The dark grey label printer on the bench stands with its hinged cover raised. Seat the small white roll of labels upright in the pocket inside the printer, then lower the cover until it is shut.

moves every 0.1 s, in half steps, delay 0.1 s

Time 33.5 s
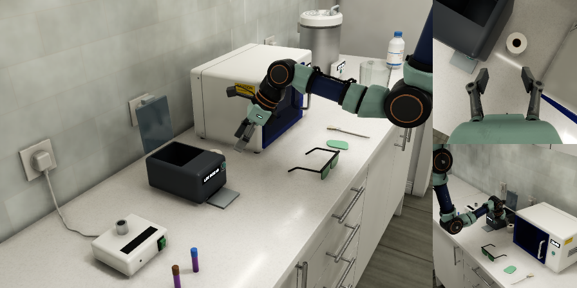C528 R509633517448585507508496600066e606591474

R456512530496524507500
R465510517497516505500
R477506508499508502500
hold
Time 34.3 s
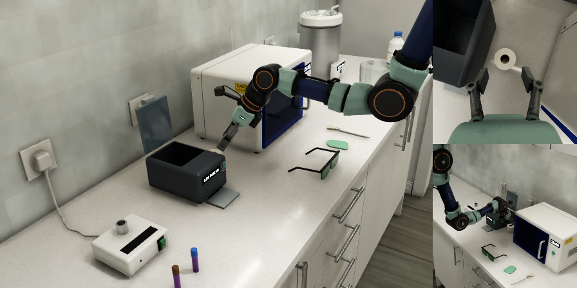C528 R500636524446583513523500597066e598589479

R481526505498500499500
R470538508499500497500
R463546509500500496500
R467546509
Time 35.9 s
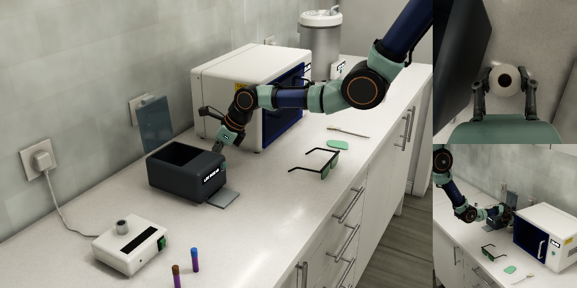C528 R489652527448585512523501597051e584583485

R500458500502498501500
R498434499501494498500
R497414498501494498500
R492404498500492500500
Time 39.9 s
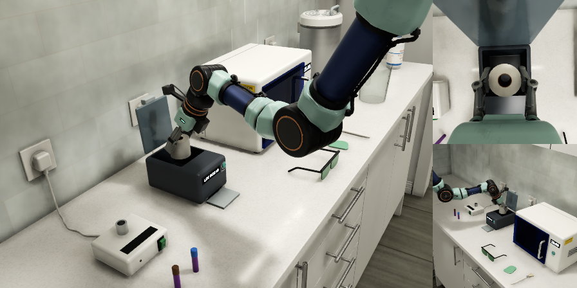C528 R467629505456585529556500583051e540581427

R495560504
R501548498
R498534499
R500524500
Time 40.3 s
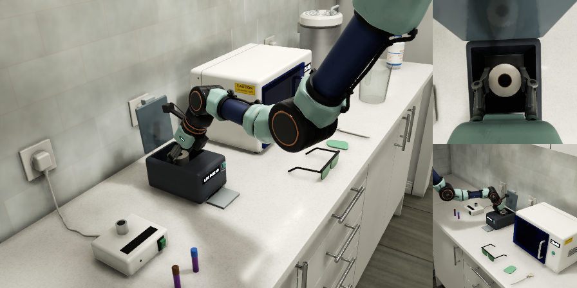C528 R466640506456585529556500583051e538580429

R500520500
R501514498
R500504500502500501507
hold
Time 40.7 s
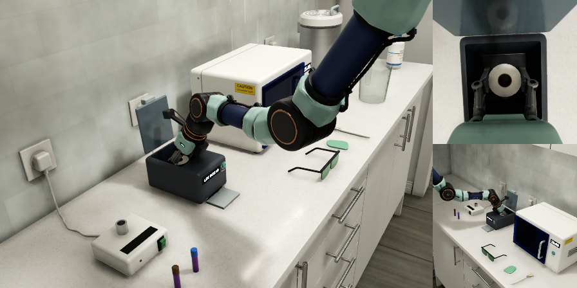C528 R466644506456585529556500583051e538579430

R500502500
hold
R500496500
R501480498
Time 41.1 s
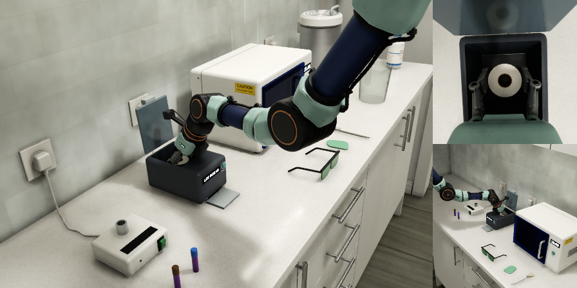C528 R466644506456585530556500583058e538579430

R500460500
R499434502
R499414502
R497404501
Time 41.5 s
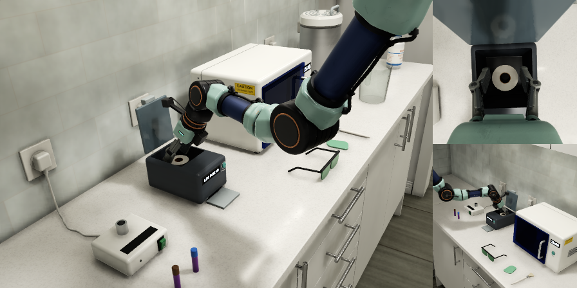C528 R466633506456585530556499583058e539580428

R494400503
R493398505
R492398507
R481402513
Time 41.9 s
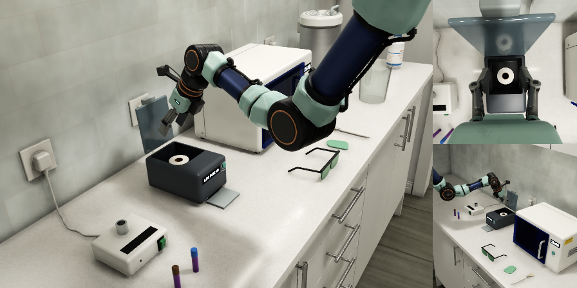C528 R465612506456584530556499583058e538579430

R468408521
R449430533
R439454539
R445472536
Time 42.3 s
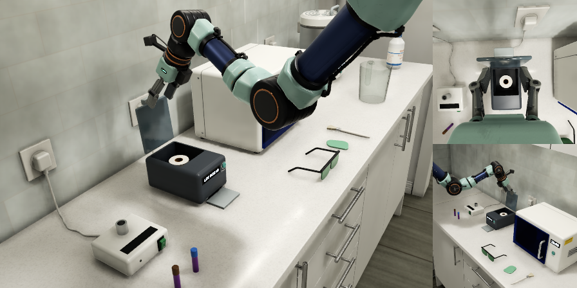C528 R457595512456585530556500583058e530572437

R463486525
R481496513
hold
hold
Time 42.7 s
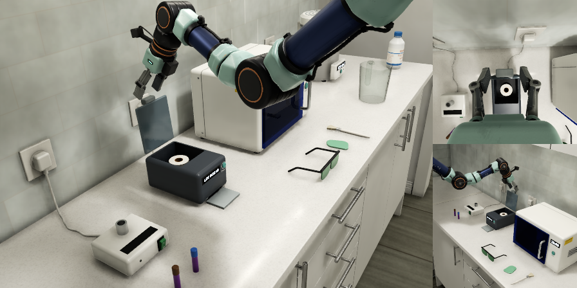C528 R450592516456585530556500583058e524564443

hold
hold
R493516505
R482532511
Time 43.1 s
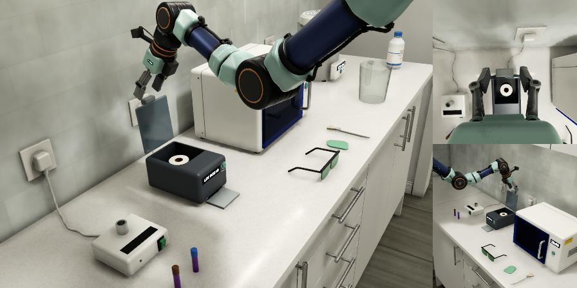C528 R450592516456585530556500583058e524564443

R481538513
R489534508
R511520492
R533508477
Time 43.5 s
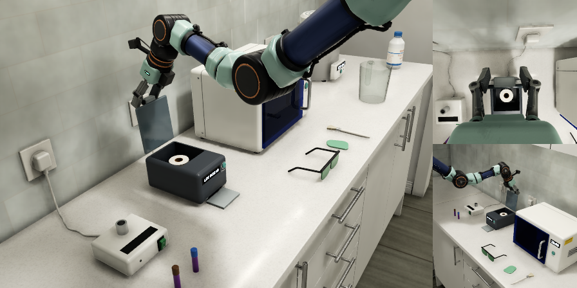C528 R447600518456585530556500583058e522562444

R554508466501500503500
R565514458503500504500
R566524457503500504500
R563532457
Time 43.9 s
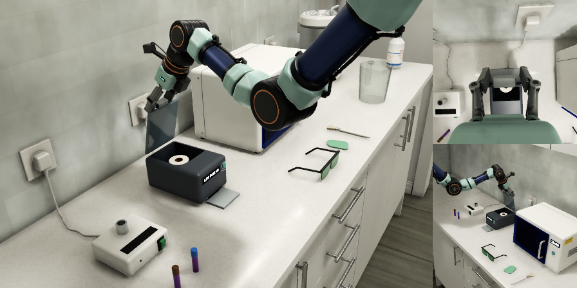C528 R459601511454583531556499583058e530572437

R559542460501500503500
R555550464503500504500
R547558469503500504500
R536558477503500504500
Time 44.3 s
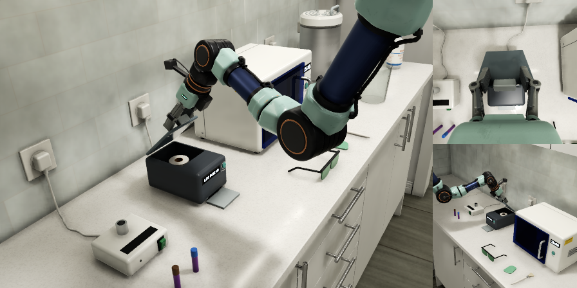C528 R471611502452582533556499583058e542582426

R526554482503500504500
R520552488
R513544493501500503500
R507536495
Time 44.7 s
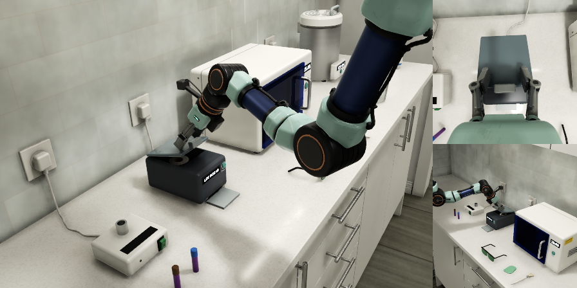C528 R476623499450580534556500583058e549587418

R504528497
R501522498
R501518498502500501500
R501520498
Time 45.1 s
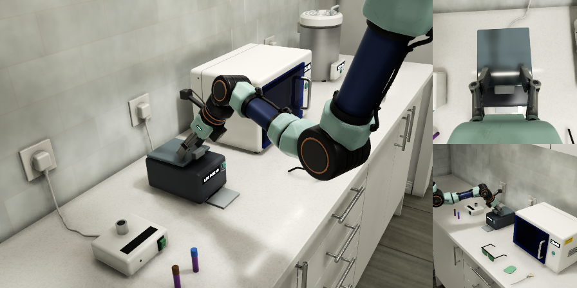C528 R477628499449579534556500583059e550587417

R501520498
hold
hold
R504492497498500499536
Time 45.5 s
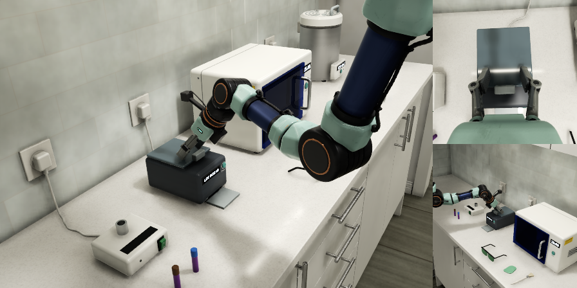C528 R477629499449579535556500583059e551588416

R507470495
R516442488
R530426480
R541428472
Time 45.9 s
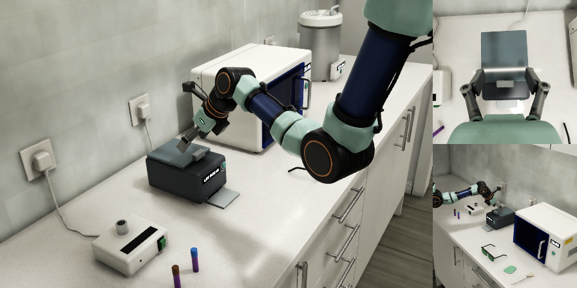C528 R479622497449579534556500583078e551588415

R542434473
R532452479
R522468485
R511484492
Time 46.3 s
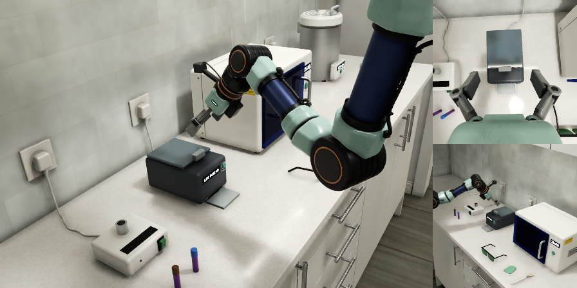C528 R487608491449579534556500583096e555590411

hold
hold
hold
hold
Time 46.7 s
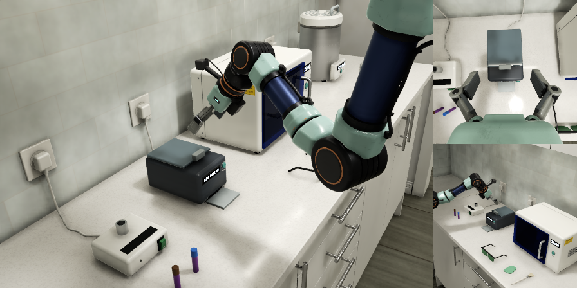C528 R488606491449579534556500583096e556590411

hold
hold
hold
hold
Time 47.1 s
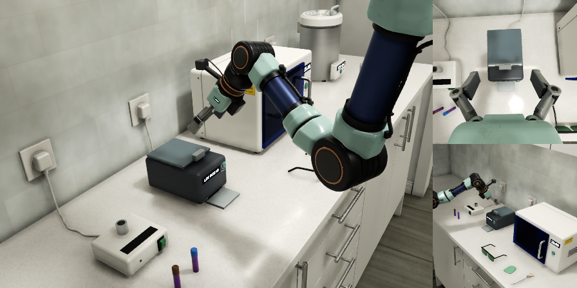C528 R488606491449579534556500583096e556590411

hold
hold
hold
hold
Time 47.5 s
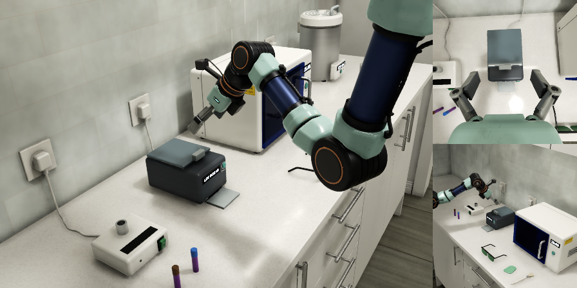C528 R488606491449579534556500583096e556590411

hold
hold
hold
hold
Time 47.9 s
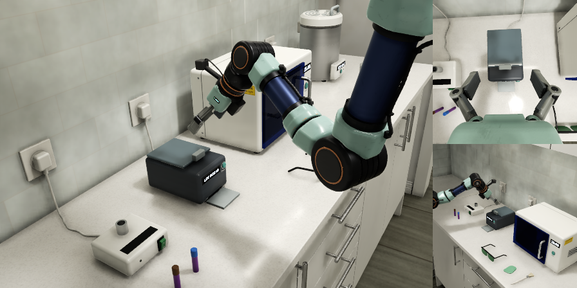C528 R488606491449579534556500583096e556590411

done
